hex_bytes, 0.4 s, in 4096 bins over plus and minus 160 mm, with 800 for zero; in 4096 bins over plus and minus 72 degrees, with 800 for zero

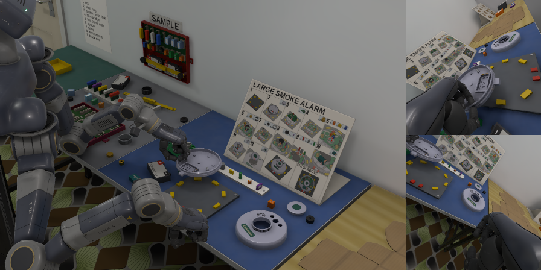R -43 955 1011, 0 100 0, 83 0 56, 11, tips 17 28 106, 17 65 108, 6 43 74, -10 40 66, -21 39 60. L -86 1003 1445, 19 98 -7, -97 20 13, 0, tips 17 -37 106, 19 -54 108, 6 -45 63, -10 -43 56, -22 -42 50. Base. Camera 1070, 0 53 85, 100 1 0

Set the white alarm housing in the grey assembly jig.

7FC7FF802800800800E24800800800800800800800800800800800800800800800B697D29037D082F844FFF800800800800800800800800800800800800800800800800800800
